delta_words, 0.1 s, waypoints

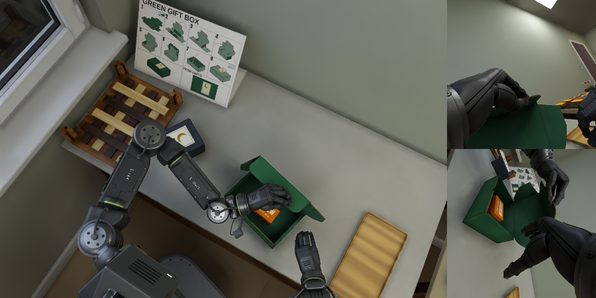R 252 1181 153, 33 85 41, -39 -28 88, 80, tips 12 -7 104, 18 85 105, 4 85 106, -11 84 102, -23 83 89. L 187 1078 271, 92 40 -3, -38 85 -35, 0, tips 12 -31 105, 17 -40 105, 4 -44 105, -10 -46 103, -24 -45 92. Base. Camera 1316, 0 93 38, 100 0 0

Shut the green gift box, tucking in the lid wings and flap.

R right 25 up 12 near 6 tipaway 6 cw 8 tipleft 7t500500500i500500500m500500500r500502500l499502499 L down 2 tipnear 1 open 1t506466481i499518490m500508496r500502499l502504499 B500500500
